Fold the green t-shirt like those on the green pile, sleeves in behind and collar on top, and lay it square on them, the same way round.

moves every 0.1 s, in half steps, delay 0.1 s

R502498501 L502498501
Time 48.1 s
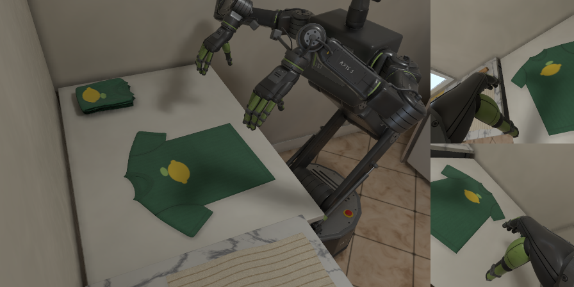C541 R507669545500600499418500443096t515488623i521606624m504606625r487607622l472604602e516651630 L540648447500600500582499558096t515512623i521394624m504394625r487393622l472396602e623636438

R493498504500504500500
R475500508500510500500
R460500512500516500500 L502498499
R452500514500520500500
R447502518501524502500
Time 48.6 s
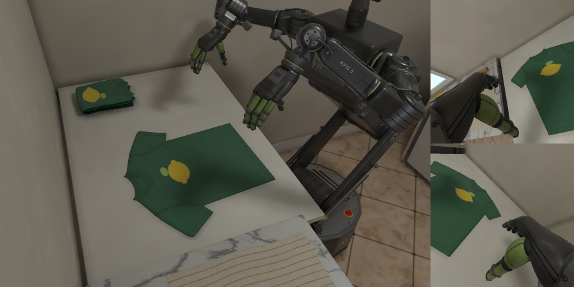C541 R501669547501600499413500450096t515488623i521606624m504606625r487607622l472604602e516651630 L540648447500600500582499558096t515512623i521394624m504394625r487393622l472396602e623636438

R439502520501526502500
R435502521500526500500
R431502522500528500500
R429502522501530502500
R425502523501532502500
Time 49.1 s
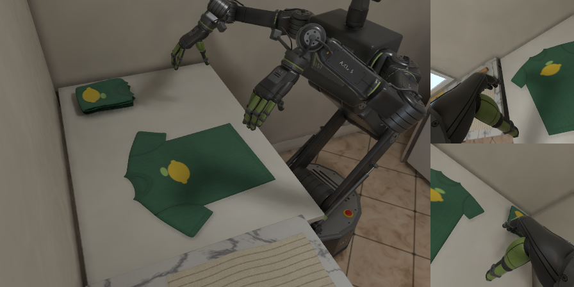C541 R482671552501600499403501474096t515488623i521606624m504606625r487607622l472604602e516652630 L540648447500600500582499558096t515512623i521394624m504394625r487393622l472396602e623636438

R425502523501530502500
R427502523501530502500
R431500520501530502500
R435500519501528502500
R441500519501526502500
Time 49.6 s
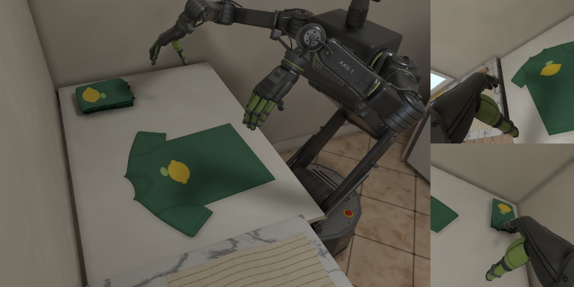C541 R461672558501600500400501503096t515488623i521606624m504606625r487607622l472604602e514652625 L540648447500600500582499558096t515512623i521394624m504394625r487393622l472396602e623636438

R447500518501522502500
R452500514501520502500
R460500512501518502500
R475500507501512502500
R490498503
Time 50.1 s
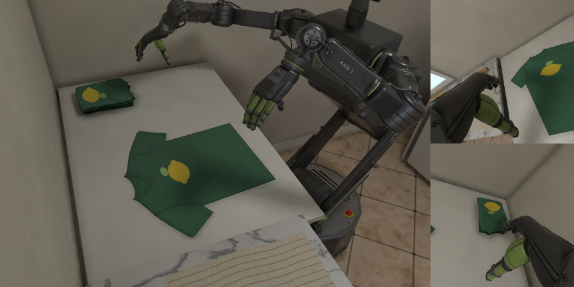C541 R447673562500600500403500523096t515488623i521606624m504606625r487607622l472604602e512650618 L540648447500600500582499558096t515512623i521394624m504394625r487393622l472396602e623636438

hold
R504496501
hold
R504498499
R504500493498498499500
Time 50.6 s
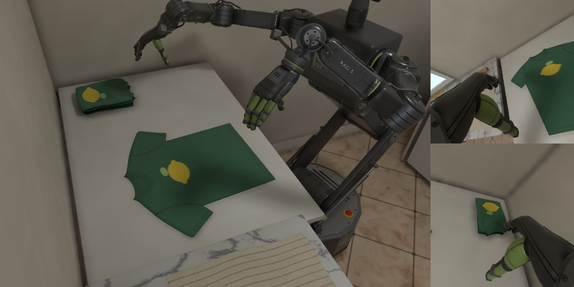C541 R446673562500600500403500523096t515488623i521606624m504606625r487607622l472604602e512650617 L540648447500600500582499558096t515512623i521394624m504394625r487393622l472396602e623636438

R506502484494496500500
R508506475489494499500
R512510468485492498500e499504504
R518514456481490497500e500504506
R523516446476488496500e500506508
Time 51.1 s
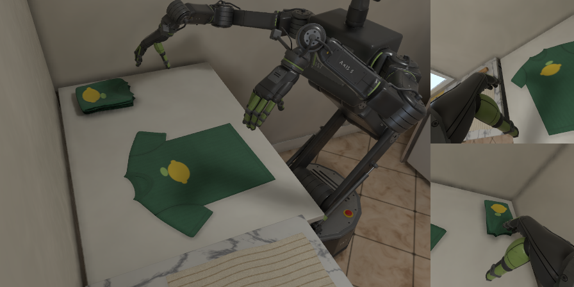C541 R448675555502600491402503518096t515488623i521606624m504606625r487607622l472604602e512651617 L540648447500600500582499558096t515512623i521394624m504394625r487393622l472396602e623636438

R531518438472486495500e502510508
R538516430467486492500e502512506
R546516424462486487500e501516504
R558512421458486482500e502514506
R568508418453488479500e502514508
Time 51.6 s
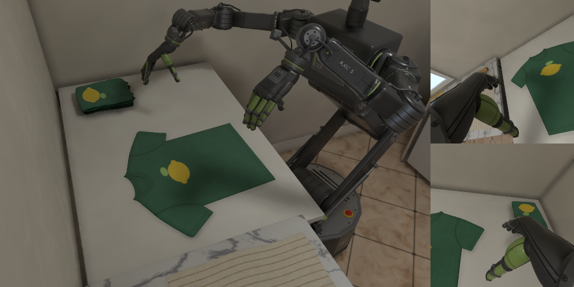C541 R459680535514591462401516502096t515488623i521606624m504606625r487607622l472604602e513654619 L540649447500600500582499558096t515512623i521394624m504394625r487393622l472396602e623636438

R579502415450488474500e502514508
R588494417446490468500e505520511
R593482422444492461500e505520511
R597472429442494453500e506516515
R598464440442498445500e505518511
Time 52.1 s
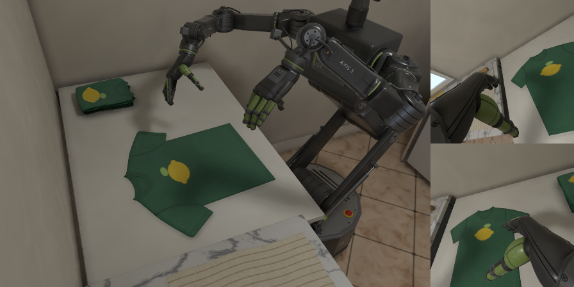C541 R483677512542554427411541479096t515488623i521606624m504606625r487607622l472604602e514658622 L540648447500600500582499558096t515512623i521394624m504394625r487393622l472396602e623636438

R594450449443502438500e507522513
R587444461445506432500e508522514
R574440475447508425500e508520516
R559440487449512416500e508518516
R539444498454516409500e510522514
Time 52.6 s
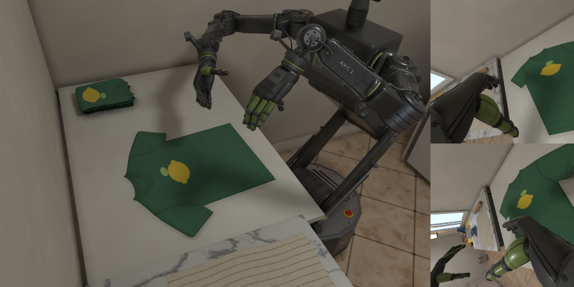C541 R506661500549479415448571453096t515488623i521606624m504606625r487607622l472604602e516663626 L540649447500600501582499558096t515512623i521394624m504394625r487393622l472396602e623636438

R518456508458518403500e510522516
R501468512464520402500
R487484512470522400500
R479496507475520403500e503522495
R479506497481514410500e500526484
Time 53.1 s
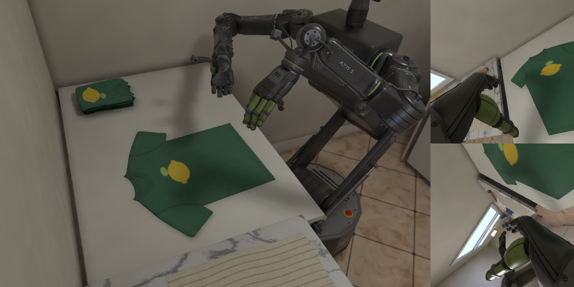C541 R505651503486433428508572431096t515488623i521606624m504606625r487607622l472604602e518667630 L540648447500600500582499558096t515512623i521394624m504394625r487393622l472396602e623636438

R480512489486510415500e496522476
R485518481491506418500e494518470
R494526479494504421500e494516470
R503532479496504422500e494516470
R512540476501502423500e494518470
